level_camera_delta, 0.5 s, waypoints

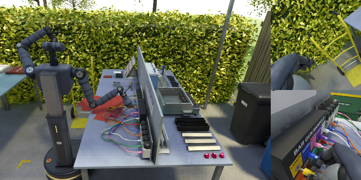R 16 953 1506, 55 83 10, 18 0 -98, 0, tips 19 36 124, 17 56 126, 7 46 63, -10 43 55, -22 42 50. L -893 493 2025, 0 100 0, 6 0 -100, 96, tips 15 12 123, 21 -106 124, 4 -106 125, -13 -107 122, -28 -104 102. Base. Camera 1081, 2 45 89, 100 -4 0

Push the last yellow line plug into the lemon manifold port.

R512502500500500500499t499515495i502485494m500500500r499500501l500500500 L500500499 B500500500
